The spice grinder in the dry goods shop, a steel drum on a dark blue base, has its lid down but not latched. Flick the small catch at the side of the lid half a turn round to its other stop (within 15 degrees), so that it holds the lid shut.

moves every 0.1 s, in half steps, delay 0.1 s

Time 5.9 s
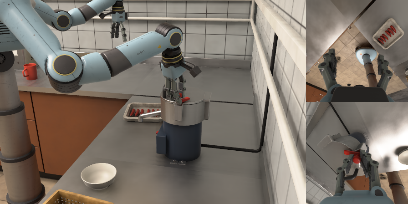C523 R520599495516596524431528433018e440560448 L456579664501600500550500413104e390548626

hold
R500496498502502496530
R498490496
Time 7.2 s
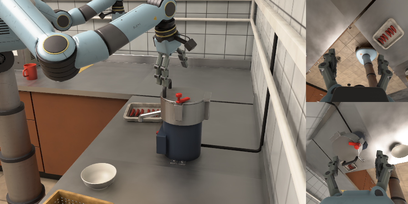C523 R516577489518595525432531434095e441546433 L455579664501600500550500413104e390548626

hold
hold
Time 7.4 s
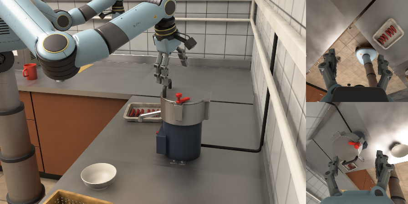C523 R516576489518595525432531434095e441545433 L456579664501600500550500413104e390548626

R505528507500500500460
R511558513500500500460
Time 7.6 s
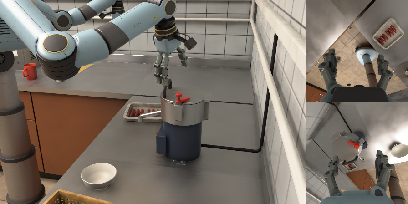C523 R516576489518595525432531434095e441545433 L456579664501600500550500413104e390548626

R514574517500500500460
R516574518500502500464
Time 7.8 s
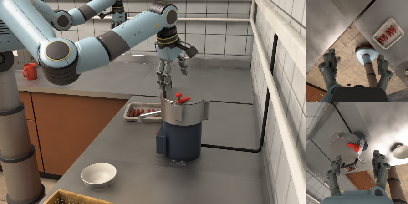C523 R517583490518595525432531434084e441550436 L455579664501600500550500413104e390548626

R513564515
R509550513498500498460
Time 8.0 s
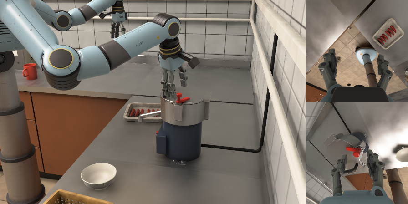C523 R519591492517595526431530434056e440555441 L456579664501600500550500413104e390548626

R505532509498500498464
R504516504
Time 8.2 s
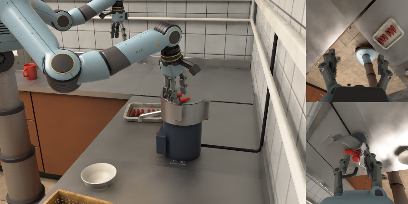C523 R520598494518595525432530434036e439559445 L456579664501600500550500413104e390548626

hold
R500502500
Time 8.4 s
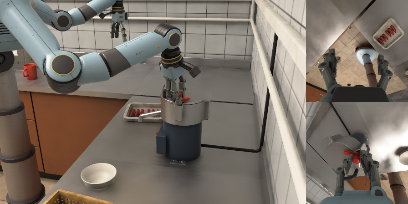C523 R520599494518595525431530434021e439560446 L455579664501600500550500413104e390548626

hold
hold
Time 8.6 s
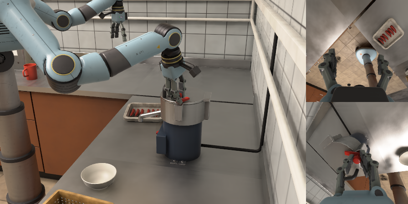C523 R520599495518595524431530434017e439560447 L455579664501600500550500413104e390548626

R498502500498486496500
R500502500495466491493
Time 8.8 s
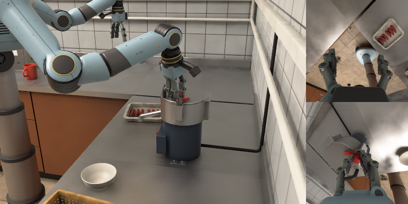C523 R520599495518595524433530433017e439560447 L455579664501600500550500413104e390548626

R500502500489440485504
R500502500486420479500
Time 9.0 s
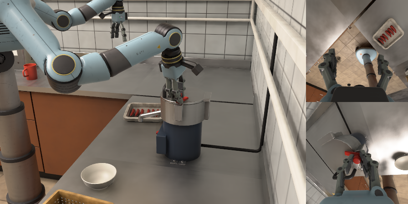C523 R520599495517595524446530422017e439560447 L455579664501600500550500413104e390548626

R500502498484410474500
R500502498484414474500
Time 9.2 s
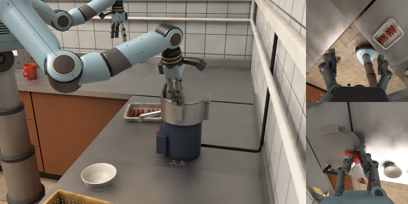C523 R520599495516595525476529407017e440560447 L455579664501600500550500413104e390548626

R502502498490446481500
R504500498
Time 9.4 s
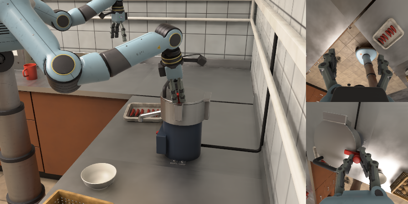C523 R519599495517595526505525403017e439560447 L455579664501600500550500413104e390548626

R504500498498494496500
hold
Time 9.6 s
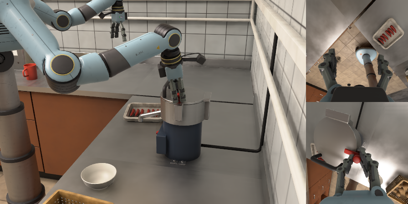C523 R519599495517595526509524403017e439560446 L455579664501600500550500413104e390548626

R504498498498498498530
R504496496
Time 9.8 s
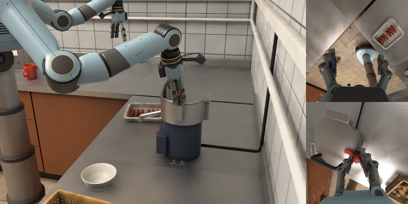C523 R519599495517595525509524403017e439560446 L455579664501600500550500413104e390548626

R502492496
R496484496
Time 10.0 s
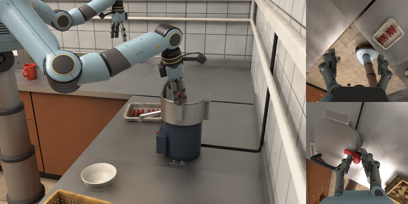C523 R520599495518595525509524403027e439560446 L455579664501600500550500413104e390548626

R493472493500500500535
R487448487
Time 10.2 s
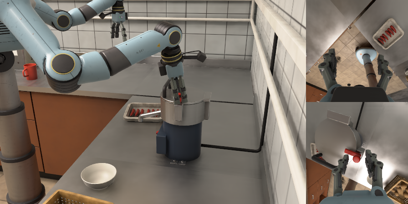C523 R520597494518595525510523403050e439559445 L456579664501600500550500413104e390548626

R484428482500498500540
R484426480500498500529
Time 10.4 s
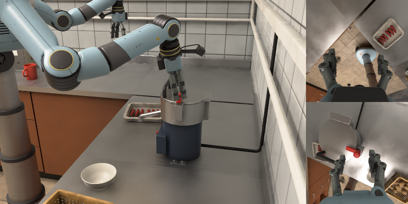C523 R518590492518595525510523403072e440556442 L456579664501600500550500413104e390548626

R486434483
R489452489
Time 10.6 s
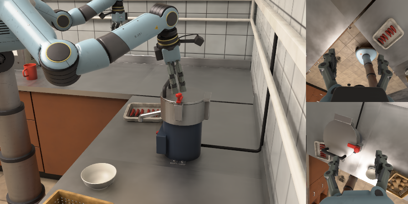C523 R517582490519595525510523403095e441551437 L456579664501600500550500413104e390548626

R493470493
R496486496
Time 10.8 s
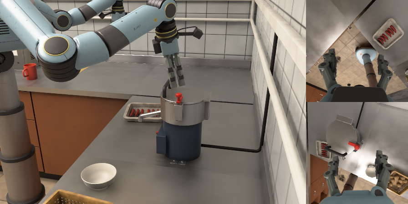C523 R516578489519595525510523403094e441547434 L455579664501600500550500413104e390548626

R498496498
hold
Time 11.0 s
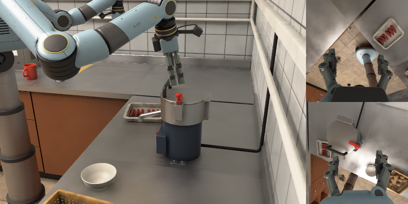C523 R516577489518595525510524403094e441546433 L456579664501600500550500413104e390548626

hold
hold
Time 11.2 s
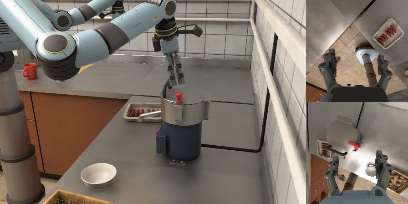C523 R516577489518595525510524403094e441545433 L456579664501600500550500413104e390548626

hold
hold
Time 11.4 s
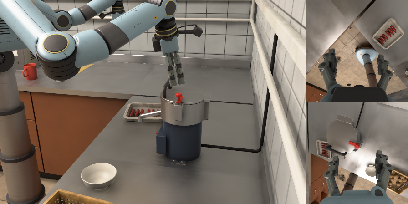C523 R516577489518595525510524403095e441546433 L456579664501600500550500413104e390548626

hold
hold
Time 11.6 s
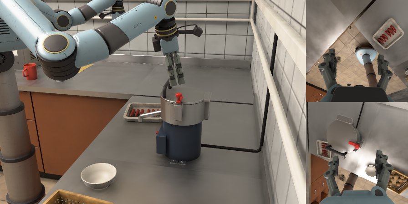C523 R516577489518595525510524403095e441546433 L456579664501600500550500413104e390548626

done
